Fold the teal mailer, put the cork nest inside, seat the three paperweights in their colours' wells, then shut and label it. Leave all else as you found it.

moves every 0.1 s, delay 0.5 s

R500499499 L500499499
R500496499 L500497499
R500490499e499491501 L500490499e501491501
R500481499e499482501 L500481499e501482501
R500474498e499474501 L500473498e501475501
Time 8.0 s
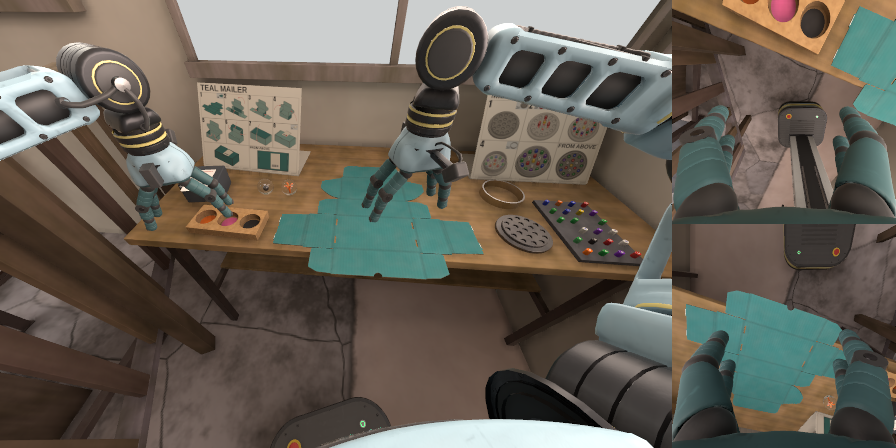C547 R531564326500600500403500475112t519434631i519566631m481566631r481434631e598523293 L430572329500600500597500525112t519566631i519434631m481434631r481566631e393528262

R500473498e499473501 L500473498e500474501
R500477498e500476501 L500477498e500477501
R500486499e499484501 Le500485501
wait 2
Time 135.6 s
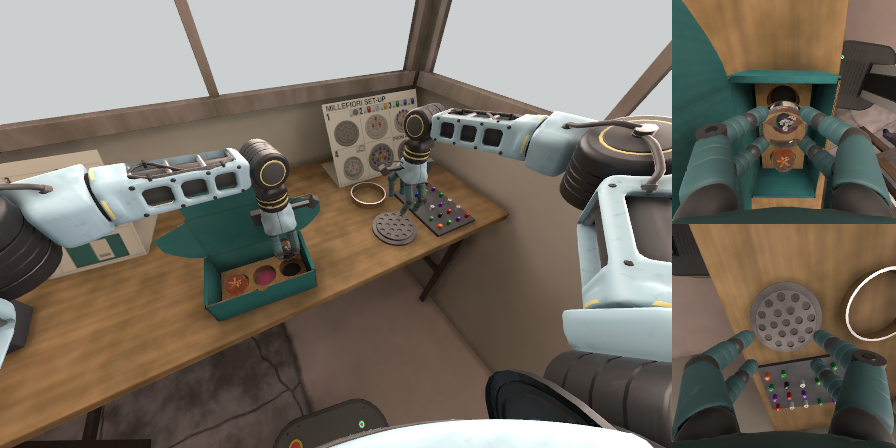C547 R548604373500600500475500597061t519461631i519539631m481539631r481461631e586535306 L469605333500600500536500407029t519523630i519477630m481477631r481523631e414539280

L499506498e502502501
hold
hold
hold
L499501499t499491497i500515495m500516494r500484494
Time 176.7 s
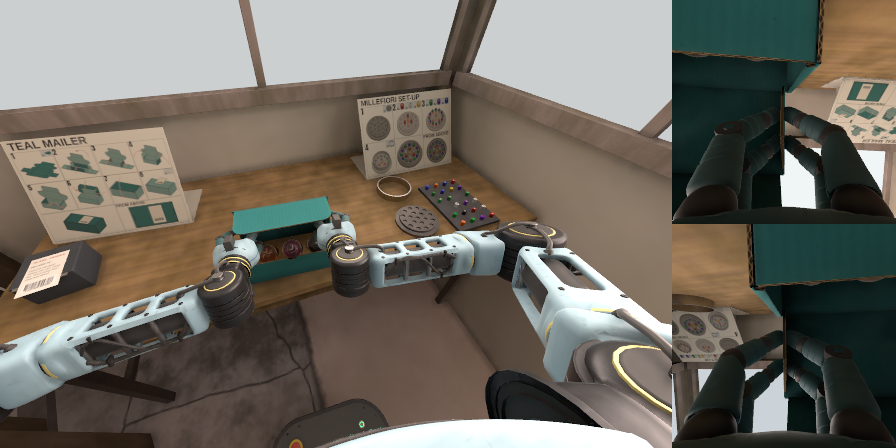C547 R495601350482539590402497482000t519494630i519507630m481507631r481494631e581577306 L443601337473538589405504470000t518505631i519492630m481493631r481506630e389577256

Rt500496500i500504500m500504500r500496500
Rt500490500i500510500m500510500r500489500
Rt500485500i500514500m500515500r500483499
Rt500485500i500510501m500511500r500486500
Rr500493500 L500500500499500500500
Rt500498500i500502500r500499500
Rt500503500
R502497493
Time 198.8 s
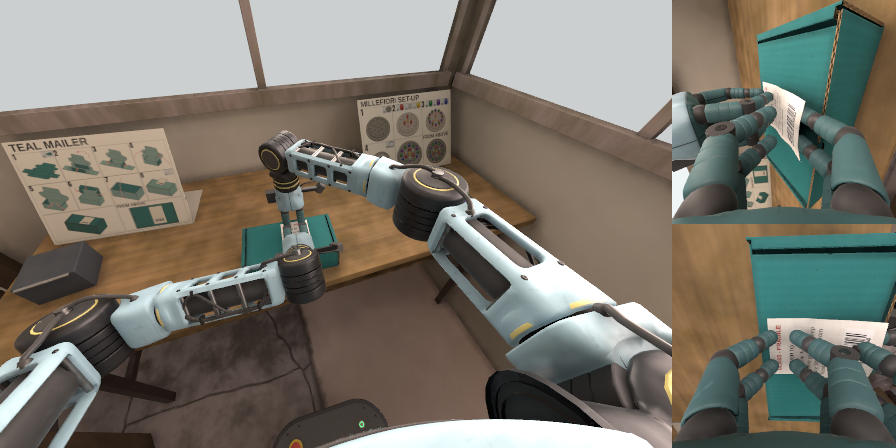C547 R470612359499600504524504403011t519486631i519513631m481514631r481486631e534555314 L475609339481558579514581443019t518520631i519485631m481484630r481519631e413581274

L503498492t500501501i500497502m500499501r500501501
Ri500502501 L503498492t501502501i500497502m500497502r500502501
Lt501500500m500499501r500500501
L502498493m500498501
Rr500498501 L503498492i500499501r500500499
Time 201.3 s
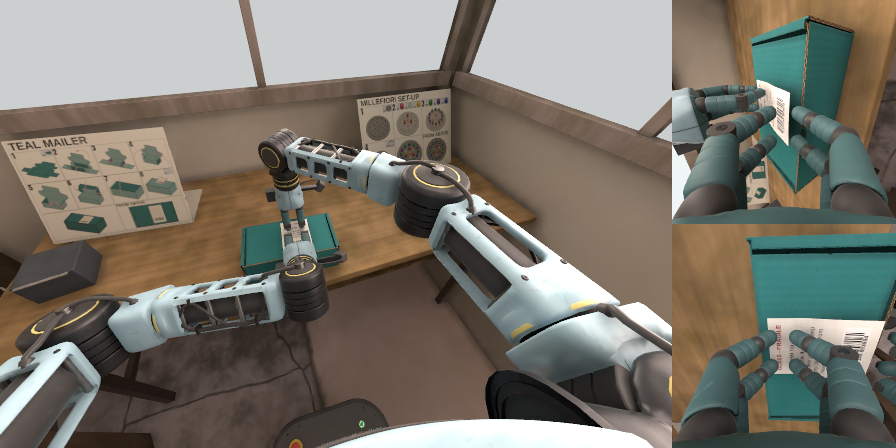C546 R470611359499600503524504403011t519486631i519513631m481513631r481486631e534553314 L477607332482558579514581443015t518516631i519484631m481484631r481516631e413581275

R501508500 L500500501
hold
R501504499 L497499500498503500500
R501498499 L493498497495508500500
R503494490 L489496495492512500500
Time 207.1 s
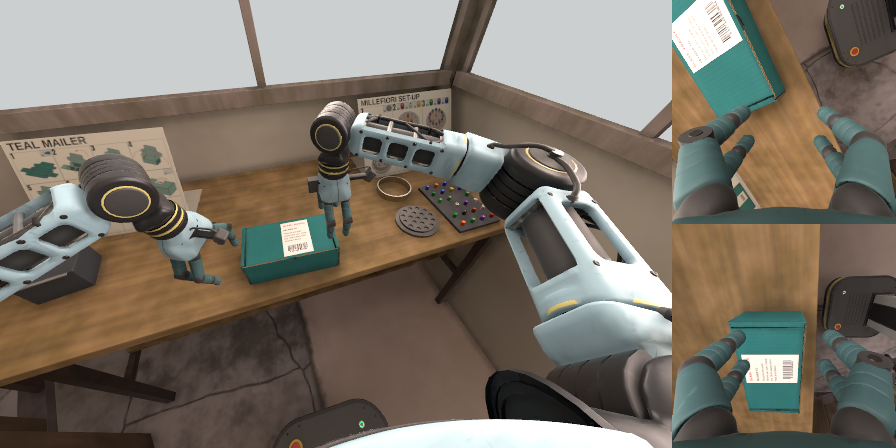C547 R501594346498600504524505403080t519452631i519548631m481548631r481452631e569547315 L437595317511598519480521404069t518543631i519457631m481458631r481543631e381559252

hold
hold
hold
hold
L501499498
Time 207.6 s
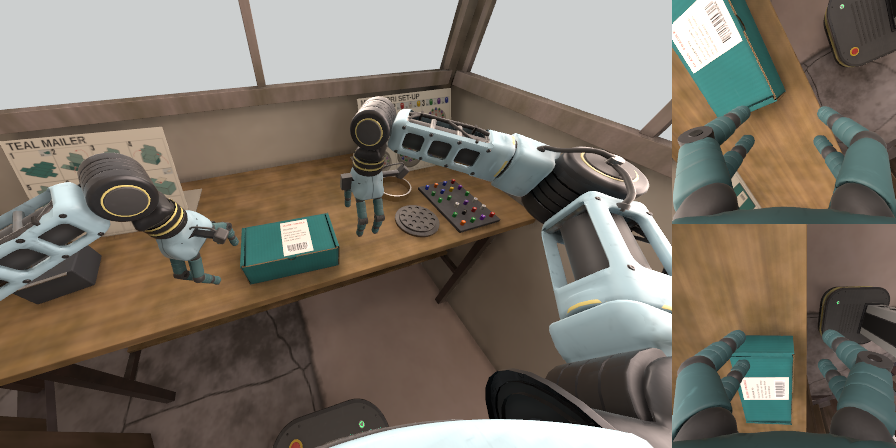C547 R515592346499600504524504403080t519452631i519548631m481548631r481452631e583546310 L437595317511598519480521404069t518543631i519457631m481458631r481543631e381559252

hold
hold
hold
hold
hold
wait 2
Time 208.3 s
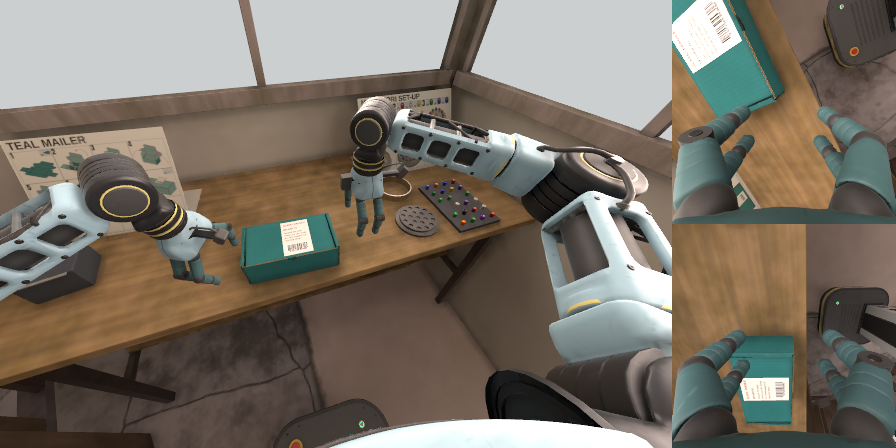C547 R515592346499600503524503403080t519452631i519548631m481548631r481452631e583546310 L437595317511598519480521404069t518543631i519457631m481458631r481543631e381559252

hold
hold
hold
hold
hold
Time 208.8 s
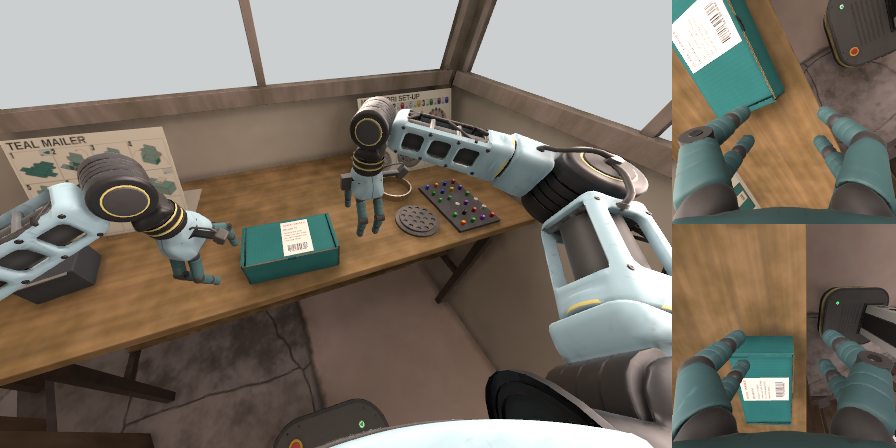C547 R515592346499600503524503403080t519452631i519548631m481548631r481452631e583546310 L437595317511598519480521404069t518543631i519457631m481458631r481543631e381559252

hold
hold
hold
hold
hold
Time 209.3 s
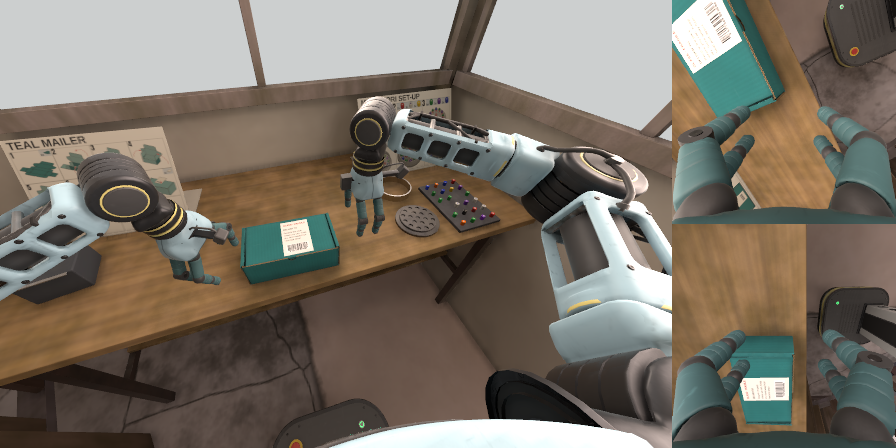C547 R515592346499600503524503403080t519452631i519548631m481548631r481452631e583546310 L437595317511598519480521404069t518543631i519457631m481458631r481543631e381559252

done
